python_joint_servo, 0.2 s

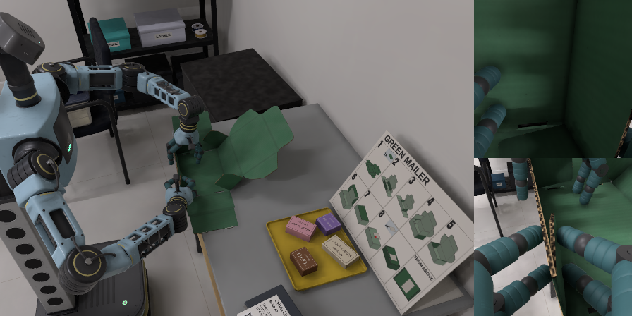R joints 33 61 -60 107 137 -36 2, 436 -79 819, 17 93 -31, 98 -18 0, 8, tips 19 -14 129, 19 10 127, -19 15 129, -19 -7 127. L joints 74 21 -80 81 85 -97 62, 462 62 807, -21 -1 -98, -98 -4 21, 81, tips 19 48 131, 19 -50 131, -19 -51 131, -19 48 131. Torso joints 605. Base. Camera 406 -1099 1815, 16 73 -66, 97 -23 -2
right.servo_j([0.580, 1.069, -1.056, 1.870, 2.391, -0.625, 0.032])
right.gripper.move(0.008)
right.move_thumb(0.019, -0.014, 0.129)
right.move_index(0.019, 0.010, 0.127)
right.move_middle(-0.019, 0.015, 0.129)
right.move_ring(-0.019, -0.007, 0.127)
left.servo_j([1.286, 0.373, -1.399, 1.422, 1.486, -1.696, 1.081])
left.gripper.move(0.081)
left.move_thumb(0.019, 0.048, 0.131)
left.move_index(0.019, -0.050, 0.131)
left.move_middle(-0.019, -0.051, 0.131)
left.move_ring(-0.019, 0.048, 0.131)
torso.move(0.605)
base.move(0.000, 0.000, 0.000)

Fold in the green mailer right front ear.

right.servo_j([0.550, 1.098, -1.053, 1.919, 2.390, -0.523, 0.058])
right.move_index(0.019, 0.011, 0.127)
right.move_ring(-0.019, -0.008, 0.126)
left.servo_j([1.278, 0.364, -1.401, 1.393, 1.496, -1.698, 1.063])
left.gripper.move(0.087)
left.move_index(0.019, -0.056, 0.130)
left.move_middle(-0.019, -0.049, 0.131)
